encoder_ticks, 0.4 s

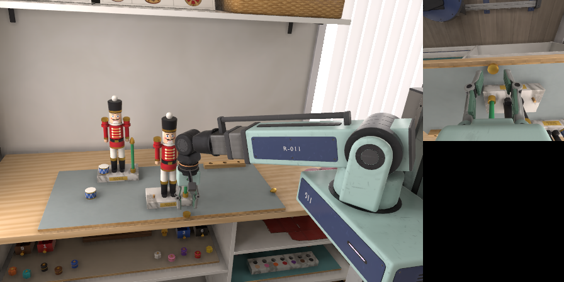R joints 46 75 38 38 0 -75 44, 408 -373 60, 1 0 -100, 100 0 1, 42. Torso joints 698. Base. Camera 585 594 705, -23 -89 -38, -97 23 6
2575,2898,38,38,2052,1198,2545,42,698,0,0,2048

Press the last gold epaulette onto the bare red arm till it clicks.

2576,2885,40,40,2049,1213,2544,42,698,0,0,2048
